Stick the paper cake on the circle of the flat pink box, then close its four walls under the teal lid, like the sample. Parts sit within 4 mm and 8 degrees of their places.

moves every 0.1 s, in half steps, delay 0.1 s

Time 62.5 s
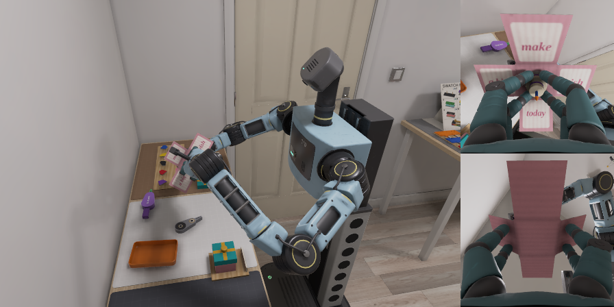C531 R469626446529450418583555496078t519454631i519548631m481548631r481453631e506652546 L470623442471549582547432557008t519511631i519487630m481485630r481512631e541640366

Rt500501501i500495501m500495501r500504501 L501502506i500502499m500503499r500496498
Rt500502501i500494501m500494501r500505501 L501502506t500499500i500501500m500501500r500499500
Rt500506500i500491500m500491500r500509500 L501502506t500501500i500499500m500499500r500501500
Rt500507500i500491500m500492500r500509500 Lt500504500i500497500m500497500r500504500
Rt500508499i500490499m500490499r500511499 L503500501t500506500i500495500m500495500r500505500
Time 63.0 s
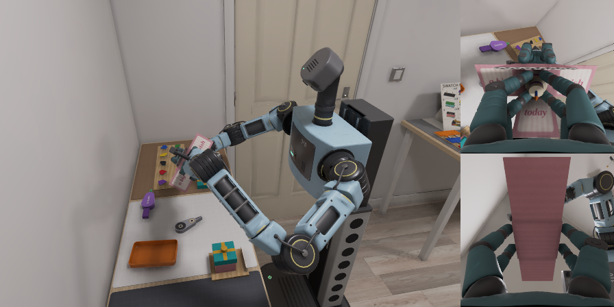C531 R469626446529450418583555496067t519458632i519541632m481541632r481458632e506652546 L470624444471549582547432557010t519511631i519485631m481484631r481513631e540640366

Rt500509499i500488499m500488499r500513499 L506494493t500520500i500482500m500482500r500519500
Rt500510498i500487498m500487498r500514498 L510486480t500529500i500467499m500467499r500528500
L522480463505494506500t500531499i500459496m500459496r500530499
Rt500507499 L536478450510486511500t500521499i500464494m500464494r500526498
Ri500490499 L547480445516478519500t500509500i500485498m500489499r500515499
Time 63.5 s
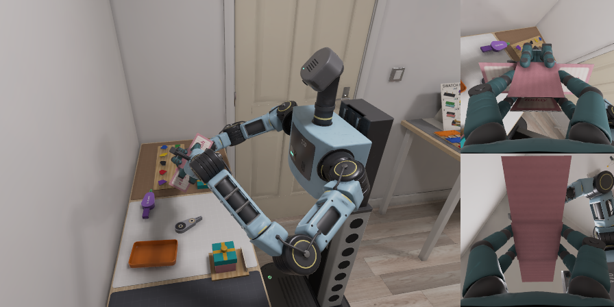C531 R469626446529450418583555496054t519465630i519536631m481536631r481465631e506652546 L471622440469547582547432557079t519545631i519450630m481448630r481542631e545641362

Rm500490499 L552484446517474523500t500501500i500505502m500507502r500503500e599532448
L548494457519472526500i500512503m500513503
L542500471518474525500r500496500
L527504487512482516500i500506501m500505501
L514502498
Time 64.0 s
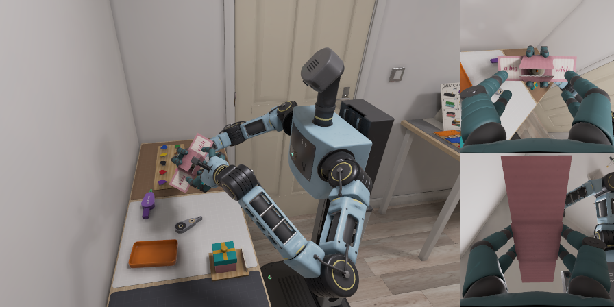C531 R469626445529450418583555496054t519465630i519535631m481536631r481465631e506652546 L480620430446529579547432557083t519549631i519450630m481450631r481549631e565646353

hold
hold
hold
hold
hold
